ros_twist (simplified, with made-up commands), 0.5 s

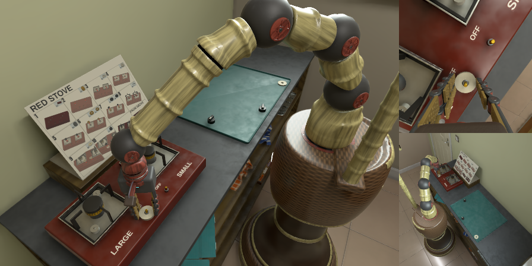R 550 443 92, 0 0 -100, -95 -32 0, 44. Base. Camera 245 816 816, 24 -70 -67, -95 -31 -2

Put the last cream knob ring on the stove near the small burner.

twist: {linear: {x: 0.000, y: 0.000, z: 0.000}, angular: {x: 0.00, y: 0.00, z: 0.00}}
gripper: {position: 0.056}
cmd_vel: {linear: {x: 0.000, y: 0.000}, angular: {z: 0.000}}
